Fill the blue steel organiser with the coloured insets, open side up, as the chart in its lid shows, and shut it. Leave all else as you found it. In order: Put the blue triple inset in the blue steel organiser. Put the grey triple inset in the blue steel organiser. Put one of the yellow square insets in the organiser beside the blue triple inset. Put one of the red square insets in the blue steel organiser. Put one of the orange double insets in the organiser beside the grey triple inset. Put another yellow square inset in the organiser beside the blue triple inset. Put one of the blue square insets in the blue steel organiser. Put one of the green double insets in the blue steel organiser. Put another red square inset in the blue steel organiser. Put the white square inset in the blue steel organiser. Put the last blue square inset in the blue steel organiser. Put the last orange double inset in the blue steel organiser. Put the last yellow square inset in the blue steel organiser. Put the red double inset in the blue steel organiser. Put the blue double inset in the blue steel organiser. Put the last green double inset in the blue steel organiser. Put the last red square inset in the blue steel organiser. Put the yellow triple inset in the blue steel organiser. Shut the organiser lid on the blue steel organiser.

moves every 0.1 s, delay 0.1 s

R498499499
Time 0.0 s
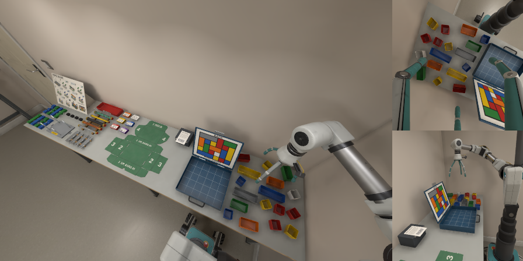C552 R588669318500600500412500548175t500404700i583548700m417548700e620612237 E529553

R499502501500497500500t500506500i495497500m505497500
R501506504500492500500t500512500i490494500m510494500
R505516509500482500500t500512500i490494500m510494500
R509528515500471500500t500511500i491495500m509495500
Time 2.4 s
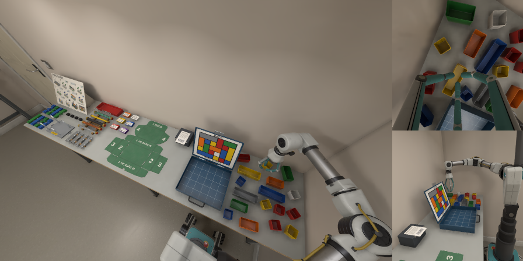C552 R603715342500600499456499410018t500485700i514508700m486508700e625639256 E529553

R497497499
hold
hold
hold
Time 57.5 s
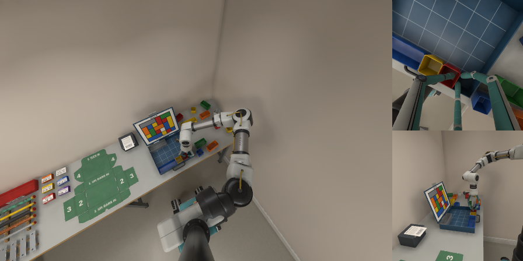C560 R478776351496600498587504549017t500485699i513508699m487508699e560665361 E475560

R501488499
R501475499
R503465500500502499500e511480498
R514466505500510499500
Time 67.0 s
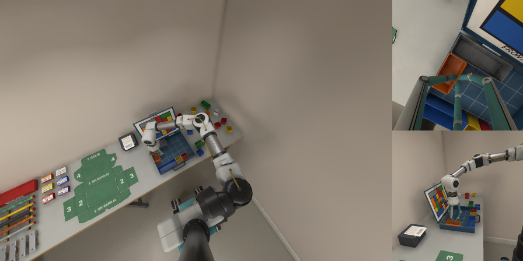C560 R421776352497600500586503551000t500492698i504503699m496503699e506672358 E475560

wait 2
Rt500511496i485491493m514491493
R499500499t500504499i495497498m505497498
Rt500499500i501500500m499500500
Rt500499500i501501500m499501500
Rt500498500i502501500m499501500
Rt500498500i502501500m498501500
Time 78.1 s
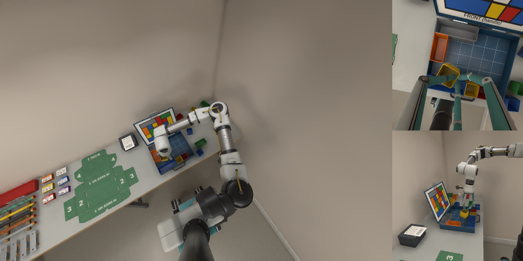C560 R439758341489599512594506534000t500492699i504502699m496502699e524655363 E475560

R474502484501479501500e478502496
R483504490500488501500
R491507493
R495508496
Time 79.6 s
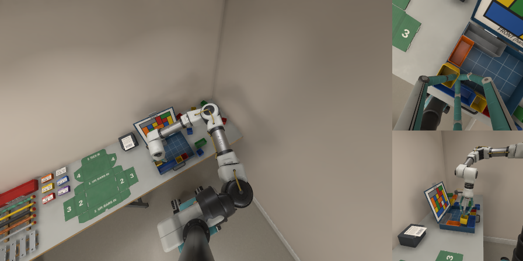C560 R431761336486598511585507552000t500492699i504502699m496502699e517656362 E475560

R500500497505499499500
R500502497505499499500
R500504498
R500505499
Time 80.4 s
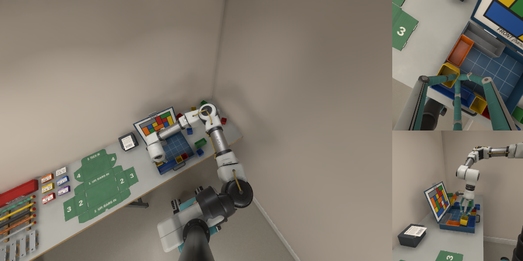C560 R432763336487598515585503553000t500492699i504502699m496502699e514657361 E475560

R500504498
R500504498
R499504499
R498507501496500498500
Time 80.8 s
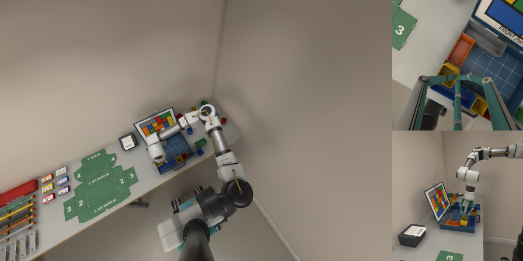C560 R432765336487598515585503553000t500492699i504502699m496502699e514658361 E475560

R497510503493500496500
R497508503
R498505502496500498500
hold
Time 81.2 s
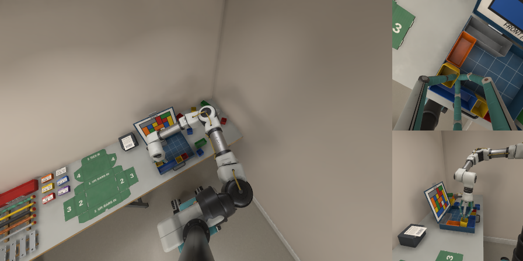C560 R431768337490599510585504552000t500492699i504502699m496502699e514661361 E475560

hold
hold
hold
R498507501496500497500
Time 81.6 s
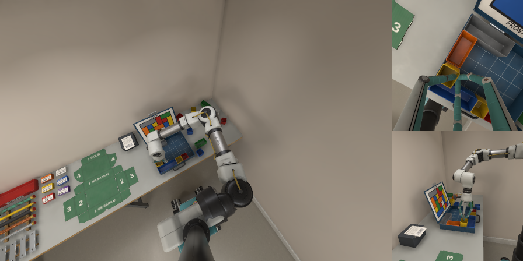C560 R431768337490599509585504552000t500492699i504502699m496502699e514661361 E475560

R496515502492500495500
R495519502492500495500
R495518501
R496513499
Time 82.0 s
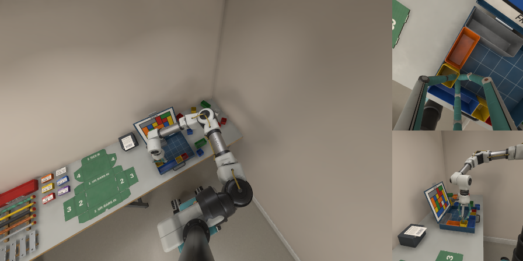C560 R430774337495600501585504552000t500492699i504502699m496502699e512666360 E475560

R498508498
hold
hold
hold
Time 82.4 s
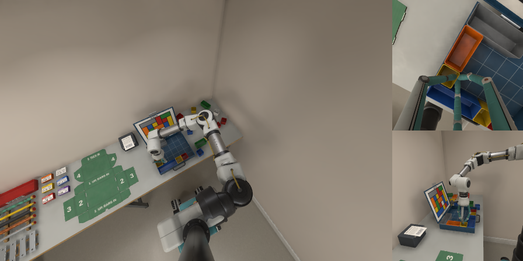C560 R430776338495600501585504552000t500492699i504502699m496502699e512668360 E475560

hold
Rt500511496i485491493m514492493
Rt500504499i495497498m505497498
Rt500499500i501500500m499500500
Rt500499500i501501500m499501500
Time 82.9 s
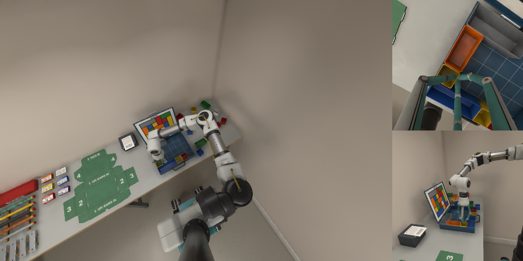C560 R430776338495600501585504552004t500489699i506504699m494504699e512668360 E475560

Rt500498500i501501500m498501500
Rt500498500i502501500m498501500
Rt500495500i505503500m495503500
Ri506503500m494503500
Rt500498500
Ri503501500m497501500
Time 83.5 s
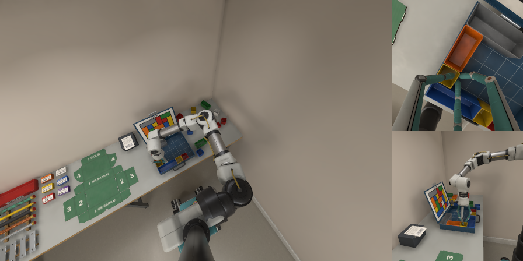C560 R430776338495600501585504552015t500484699i512507699m488507699e512668360 E475560

hold
R500495499
R501488499
R501475500
R504465501
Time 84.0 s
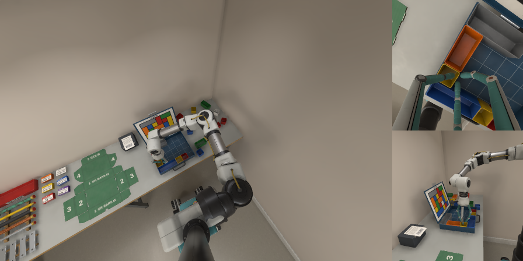C560 R430774338495600501585504552017t500485699i513508699m487507699e513666360 E475560

R524466506500500499500
R548476512500499498500e549481510
R569487518500498498500e567484510
R580494521499497498500e577487507
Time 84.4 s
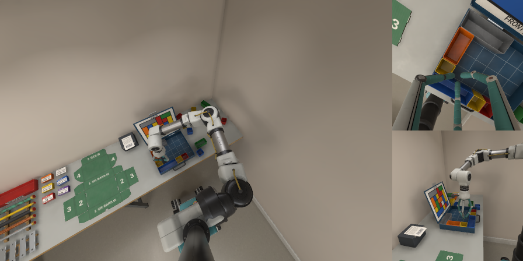C560 R439765341496600501585503553017t500485699i513507699m487507699e526660363 E475560

R584496522
R585498522499498498500
R584498522500498498500
R585499521500497497500
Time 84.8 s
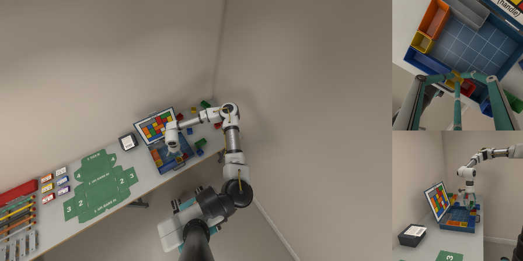C560 R465764348497600500584503555017t500485699i513507699m487507699e552657363 E475560

R584498522e583494477
R583499522500497498500
R576500519500497498500
R566501516
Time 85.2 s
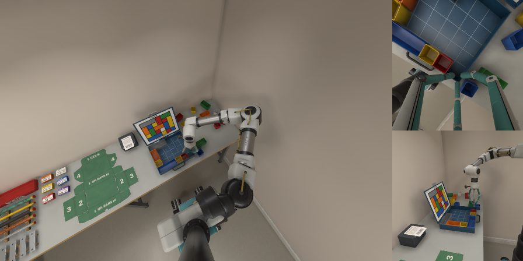C560 R492764356498600500582501557017t500485699i513507699m487507699e577656354 E475560

R549503512500498498500
R533506508
R519509504
R510512501
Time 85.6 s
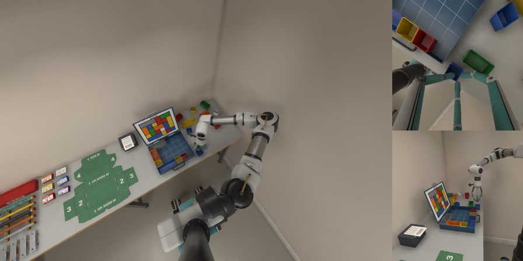C560 R507765360500600500581500559017t500485699i513507699m487507699e588657348 E475560

R504513500
R501512499
R500508499
hold
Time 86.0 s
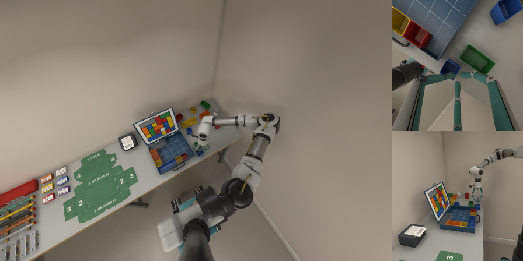C560 R509769360500600500581500559017t500485699i513507699m487507699e588659348 E475560

hold
hold
hold
R499503499
R498508499e497501502
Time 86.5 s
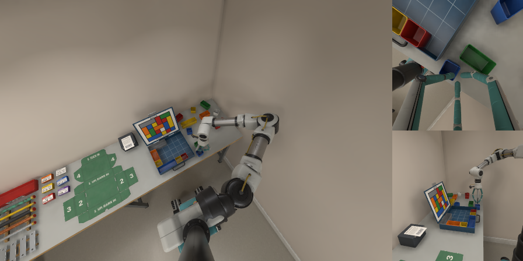C560 R509770360500600500581500559017t500485699i513507699m487507699e588659348 E475560

R498513499500499500500
R498515499
R499515499
R499512499
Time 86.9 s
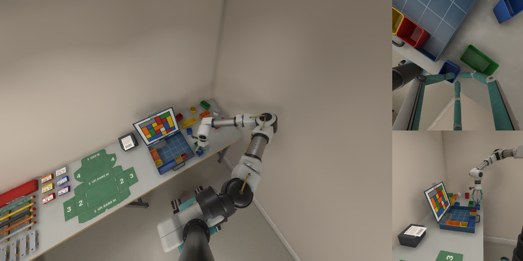C560 R509775360500600500580500560017t500485699i513507699m487507699e586660350 E475560

R500508499
hold
hold
hold
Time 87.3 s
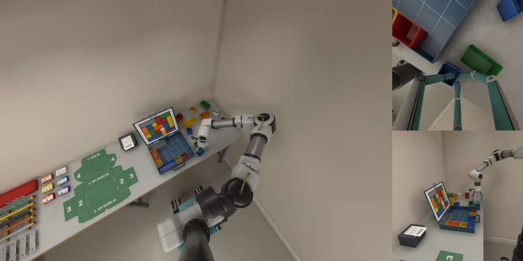C560 R509777360500600500580500560017t500485699i513507699m487507699e585661350 E475560

hold
Rt500504500i496498500m504498500
hold
Ri496498500
Rt500504500i496498500m504498500
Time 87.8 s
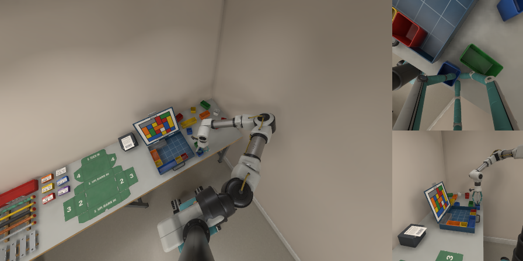C560 R509778360500600500580500560010t500488699i510506699m490505699e585661350 E475560

Ri496498500
Rt500504500i496497500m504498500
Rt500499500i496497500m499500500
Rt500501500i499499500m501499500
Rt500507498i492495496m508495497
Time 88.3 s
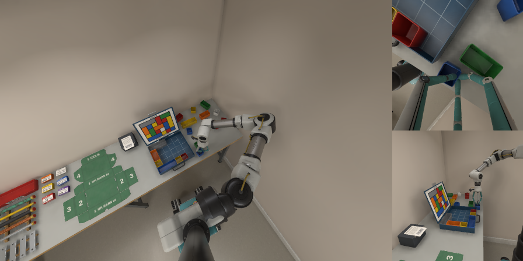C560 R509778360500600500580500560004t500490700i505504700m493505699e585661350 E475560

Rt500514495i485491492m516490493
Rt500517493i480488489m520488490
Ri481488490
R499493499
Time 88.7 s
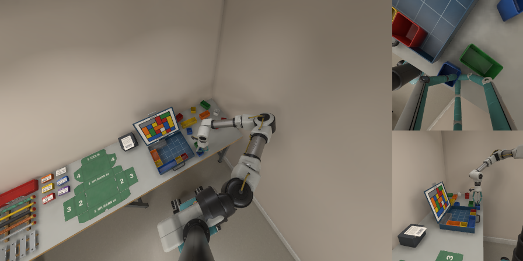C560 R509778360500600500580500560000t500492699i504503699m495503699e585661350 E475560

R499483499
R499466499
R499446498
R493443498500495500500e512479492
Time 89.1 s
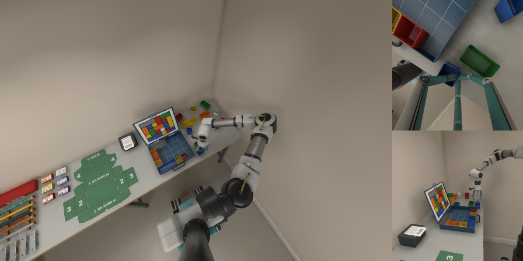C560 R509773360500600500580500560000t500493699i504503699m496503699e587660349 E475560

R483457497499485499500
R474475497498473499500
R469489498497462498500
R469495498497454498500
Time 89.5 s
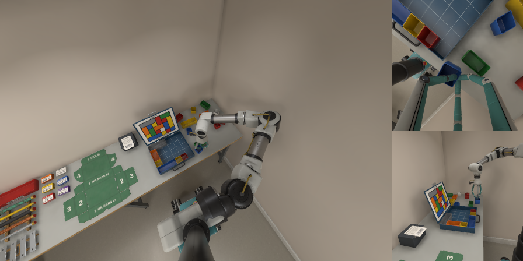C560 R505759360500600500572500570000t500493699i504503699m496503699e586654350 E475560

R468498497497450498500e466498517
R466498496497449498500e463496517
R464498496498448497500e459496517
R464498496499449497500e456495516
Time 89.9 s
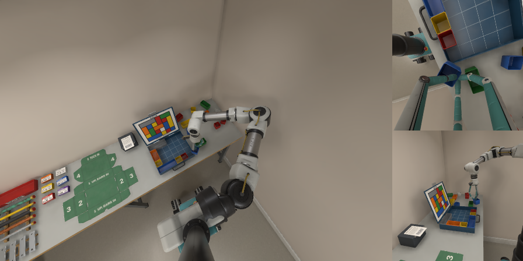C560 R495757360504600497527502596000t500493699i504503699m496503699e575652355 E475560

R466500496499449497500e460499513
R471500496499454497500e467499510
R478501496499462498500e474501507
R484501497500473499500
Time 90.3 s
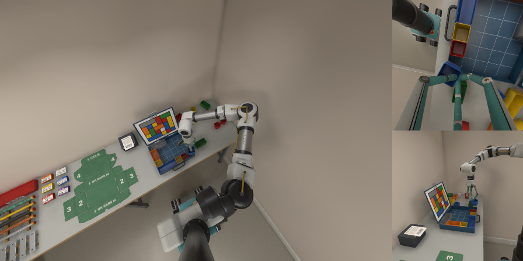C560 R485758359509600499467504594000t500493699i504503699m496503699e559651361 E475560

R487503498
R489506498500493500500
R492508498500497500500
R495508498
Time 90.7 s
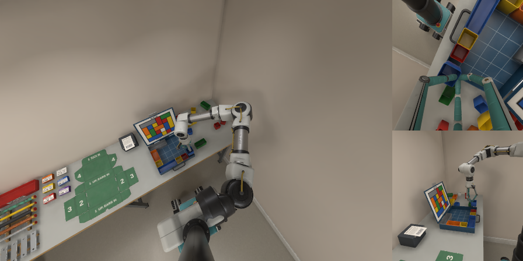C560 R480761359510600501451504587000t500493699i504503699m496503699e554654362 E475560

Ri482487491
hold
hold
R500499499
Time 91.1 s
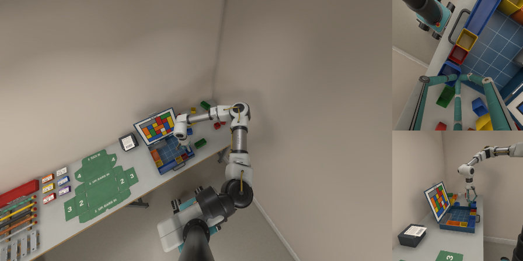C560 R480763359509600501450504587000t500493699i504503699m496503699e554655362 E475560

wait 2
R500502498
R500505498
R500507498
R500507498
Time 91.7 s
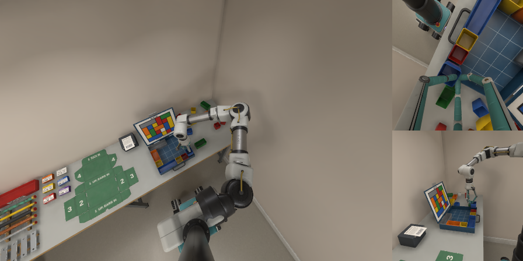C560 R480765359509600501450504587000t500493699i504503699m496503699e554656362 E475560

R500507498
R500506498
R499504499
R499503499
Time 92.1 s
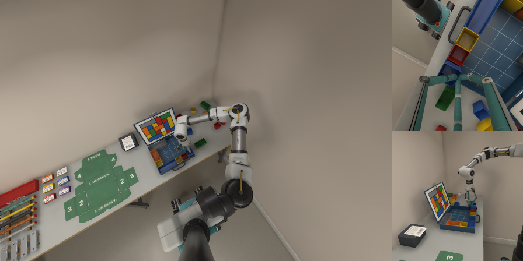C560 R480767359510600501450504587000t500493699i504503699m496503699e553657362 E475560

R499503499
R499504499500500501500
R500507499499500502500
R501509500498500504500
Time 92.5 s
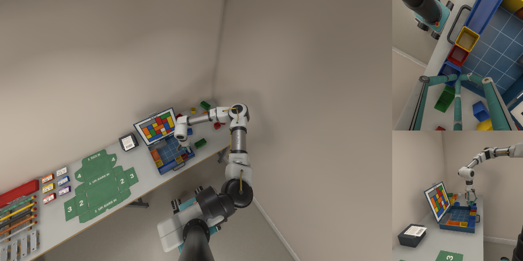C560 R480769359509600500450504587000t500493699i504503699m496503699e554658362 E475560

R502508500
hold
hold
hold
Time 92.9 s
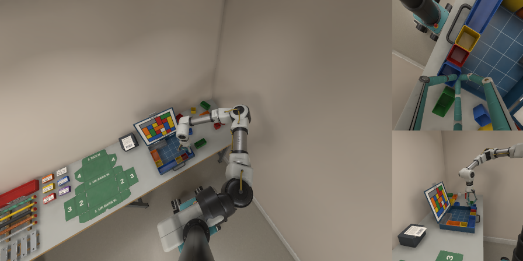C560 R480771359506600499450504586000t500493699i504503699m496503699e555660362 E475560

hold
R501506498498500503500
R503514498497500505500
R504518498
R503517498
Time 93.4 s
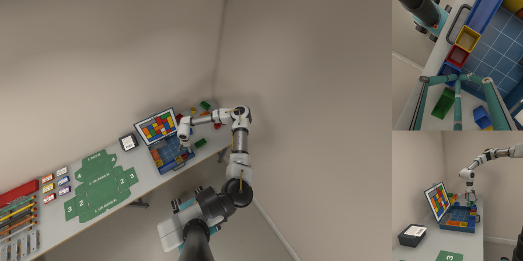C560 R481773359504600497450504586000t500493699i504503699m496503699e558661361 E475560

R502512498
R500507497
R500503497
hold
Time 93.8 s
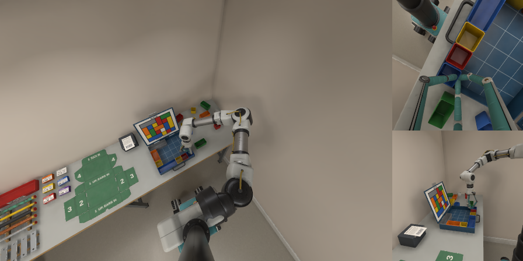C560 R481778358501600496450504586000t500493699i504503699m496503699e559664361 E475560

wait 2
Rt500508497i491493496m510494496
R500499499t500499500i500500501m500500501
Ri501500500m499500500
Rt500499500i501500500m499500500
Rt500498500i502500499m498501499
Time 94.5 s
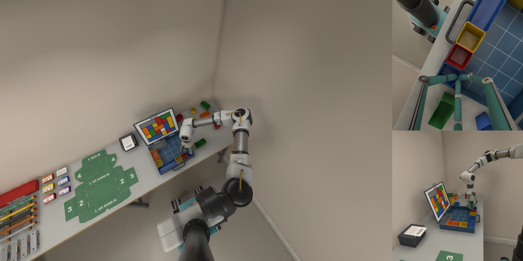C560 R481778358501600496450504586003t500491699i505505700m494505699e559664361 E475560

Ri502501499m498501499
Rt500494500i507503500m493503500
Rt500496500i508503500
Ri505502501
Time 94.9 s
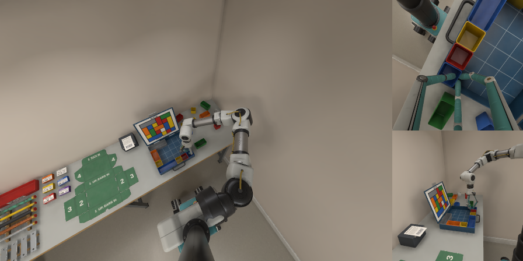C560 R481778358501600496450504586015t500485699i512507699m488507699e559664361 E475560

hold
R499496499
R499492500t500500501
R498482500
R499469500
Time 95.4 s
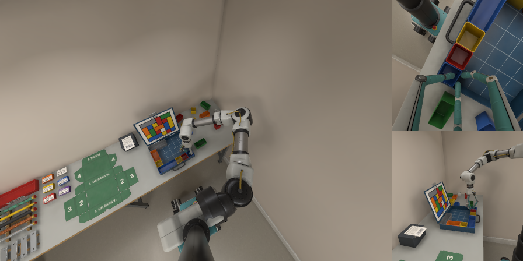C560 R481777358501600496450504586017t500485699i513508700m487508699e559663361 E475560

R512464500500503500500e521480495
R535468503500508500500
R558478505501513500500
R574486507501517500500
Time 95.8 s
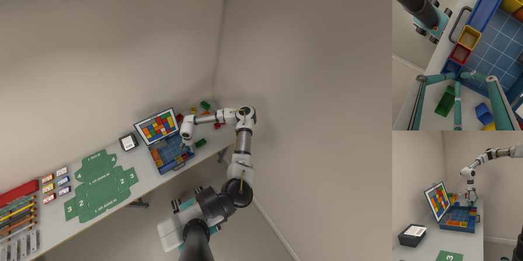C560 R487767360501600496454504589017t500485700i513508700m487508699e571658358 E475560

R581492508501518500500
R584495508501519500500
R584495508501519500500
R584495506501519500500e570506442
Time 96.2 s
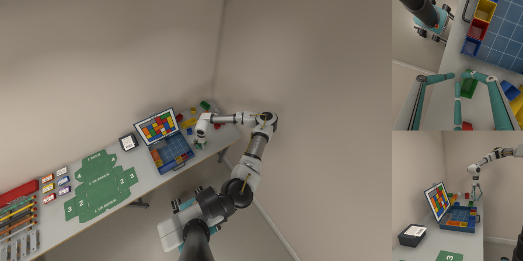C560 R512764363500600497472502596017t500485700i513508700m487508699e595658343 E475560

R584496503501519499500e565506438
R584496497501519499500
R583496491501519499500
R582496483501520499500
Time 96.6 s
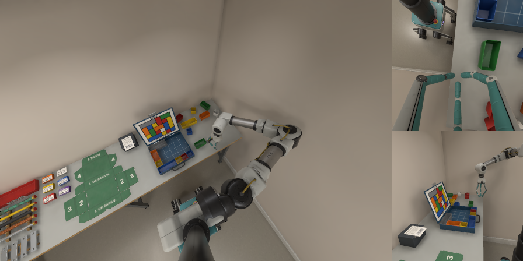C560 R539763364499600499493501600017t500485700i513508700m487508699e615661322 E475560

R580496478501519499500
R575496476501518499500
R565496477500516499500e524516429
R548496482500512499500
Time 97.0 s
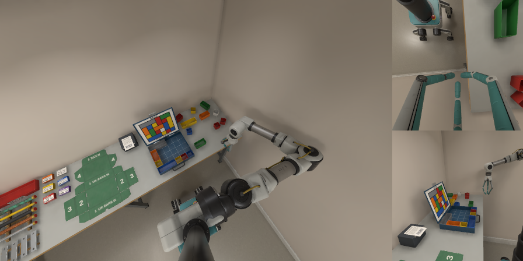C560 R564762359499600500514500599017t500485700i513508700m487508699e627666296 E475560

R530497488500508499500
R515499493
R506499497
hold
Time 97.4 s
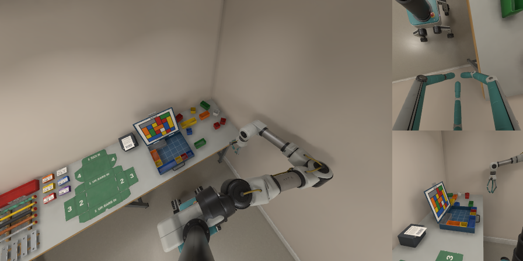C560 R574762355499600500523500597017t500485700i513508700m487508699e629668288 E475560

hold
hold
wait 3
R498498500
hold
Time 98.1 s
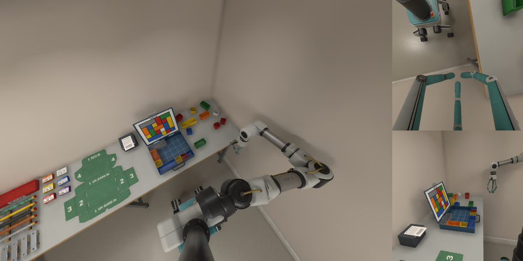C560 R574762355500600500523500597017t500485700i513508700m487508699e629668288 E475560

hold
hold
hold
hold
B499499506
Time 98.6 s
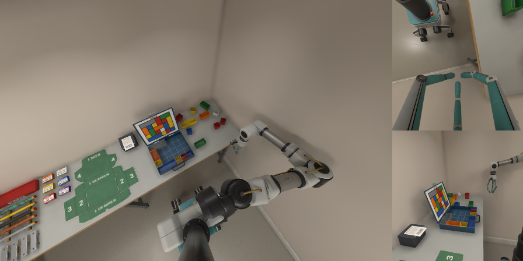C560 R574762355500600500523500597017t500485700i513508700m487508699e629668288 E475560

B497498516
B494496528
B492495538
B491493548
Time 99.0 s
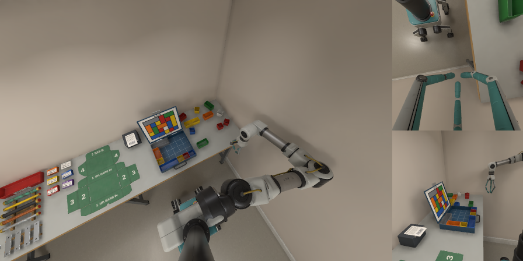C560 R575762356500600500523500597017t500485700i513508700m487508699e630668287 E475560

B490492557
B488491565
B487491570
B486490574
